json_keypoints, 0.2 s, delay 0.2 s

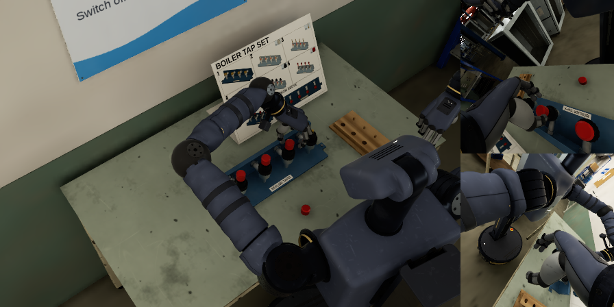R 230 -331 1092, 0 0 -100, -34 94 0, 53, tips 15 13 124, 24 81 125, 6 81 125, -10 40 66, -22 39 60. L 464 -40 972, 1 0 -100, 54 84 0, 39, tips 15 -20 124, 24 -73 126, 7 -74 125, -10 -41 63, -22 -40 58. Base. Camera -253 512 2139, 53 -25 -81, -43 -90 0
{"right": {"points": [230.6, -330.9, 1211.6, 242.8, -365.0, 1091.5, 217.8, -296.0, 1091.8], "thumb": [14.8, 12.5, 123.8], "index": [23.9, 80.9, 125.4], "middle": [6.2, 81.0, 125.2], "ring": [-9.9, 39.9, 66.1], "little": [-21.5, 39.2, 59.7]}, "left": {"points": [463.8, -39.8, 1092.4, 480.3, -15.1, 972.4, 448.5, -64.7, 972.3], "thumb": [15.0, -19.6, 124.4], "index": [23.9, -73.3, 125.6], "middle": [6.7, -73.8, 125.1], "ring": [-9.8, -40.9, 63.2], "little": [-21.6, -39.9, 57.8]}, "base": [0.0, 0.0, 0.000]}

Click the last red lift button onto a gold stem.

{"right": {"points": [230.6, -330.5, 1211.8, 242.8, -364.7, 1091.7, 217.8, -295.5, 1091.9], "thumb": [14.9, 12.7, 123.9], "index": [24.4, 81.2, 125.3], "middle": [6.2, 81.4, 125.1], "ring": [-9.9, 39.8, 66.0], "little": [-21.3, 39.3, 59.8]}, "left": {"points": [392.6, -31.6, 1052.7, 408.8, -7.1, 932.8, 377.5, -56.0, 932.6], "thumb": [15.0, -20.2, 124.4], "index": [24.3, -73.3, 125.6], "ring": [-9.8, -40.8, 65.8], "little": [-21.5, -38.6, 59.8]}, "base": [0.0, -0.1, 0.000]}
